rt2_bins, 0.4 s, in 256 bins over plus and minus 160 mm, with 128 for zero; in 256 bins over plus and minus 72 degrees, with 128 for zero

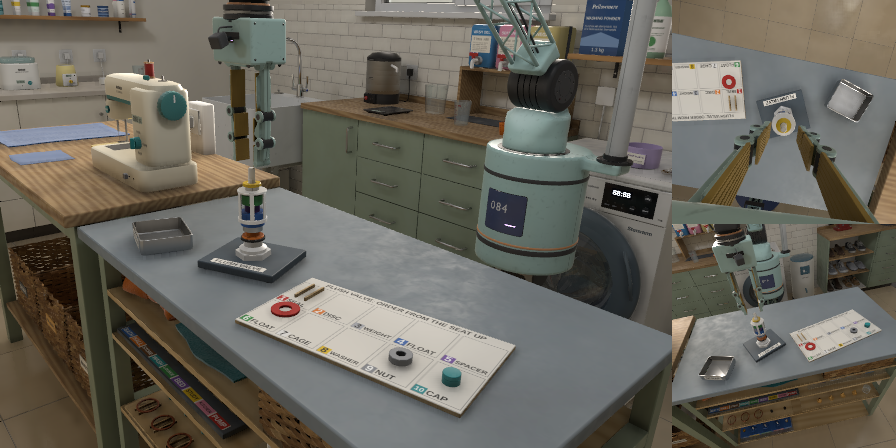R 925 -83 236, 0 0 -100, 5 -100 0, 52. Camera 1529 843 477, -63 -70 -33, -75 66 3

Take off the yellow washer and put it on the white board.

0 128 129 101 128 128 128 179
